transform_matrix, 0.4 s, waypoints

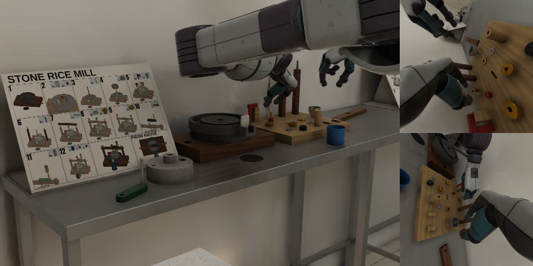R 693 -482 168, 38 -22 -90, 62 79 7, 17, tips 21 31 153, 23 84 154, 9 54 93. L 817 -315 99, 64 -6 -77, -1 100 -9, 14, tips 21 -34 153, 23 -82 155, 8 -54 93. Base. Camera -373 957 419, 76 -60 -25, -62 -78 0
right matrix: -0.688 0.615 0.385 0.693 0.577 0.785 -0.224 -0.482 -0.440 0.068 -0.896 0.168; gripper: 0.017; thumb: 0.021 0.031 0.153; index: 0.023 0.084 0.154; middle: 0.009 0.054 0.093
left matrix: -0.771 -0.009 0.637 0.817 -0.061 0.996 -0.061 -0.315 -0.634 -0.086 -0.769 0.099; gripper: 0.014; thumb: 0.021 -0.034 0.153; index: 0.023 -0.082 0.155; middle: 0.008 -0.054 0.093
base: 0.000 0.000 0.000

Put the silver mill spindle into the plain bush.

right matrix: -0.688 0.615 0.385 0.692 0.577 0.785 -0.224 -0.482 -0.440 0.068 -0.896 0.168; thumb: 0.022 0.031 0.153; index: 0.023 0.083 0.155
left matrix: -0.771 -0.008 0.637 0.824 -0.061 0.996 -0.062 -0.315 -0.634 -0.086 -0.769 0.096; thumb: 0.022 -0.033 0.153; middle: 0.009 -0.054 0.093
